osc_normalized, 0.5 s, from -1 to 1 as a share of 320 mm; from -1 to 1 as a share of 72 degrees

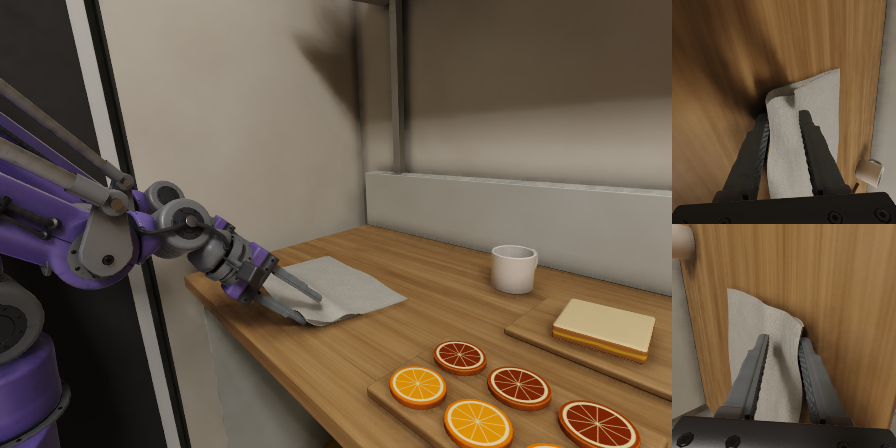R 368 326 31, 58 43 -69, -55 -42 -72, 32. L 221 518 31, 58 43 -69, 56 41 72, 32. Camera 505 -206 310, -14 96 -25, 99 13 -7

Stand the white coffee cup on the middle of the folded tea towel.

[0.000, -0.063, 0.044, -0.014, 0.024, 0.000, 0.20, -0.078, 0.035, 0.086, -0.043, 0.048, 0.007, 0.21]
